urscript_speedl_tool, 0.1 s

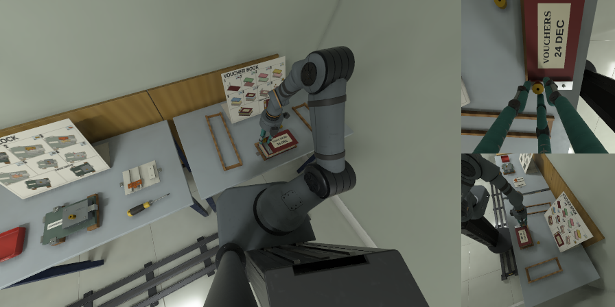R 189 724 474, 0 100 -1, 92 -1 -40, 34. Base. Camera 808, 0 88 47, 100 0 0

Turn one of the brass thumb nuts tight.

speedl(in_tool([-0.002, 0.002, 0.004, 0.00, 0.00, -1.08]), a=5)
rq_move(222)
set_base([0.000, 0.000, 0.00])
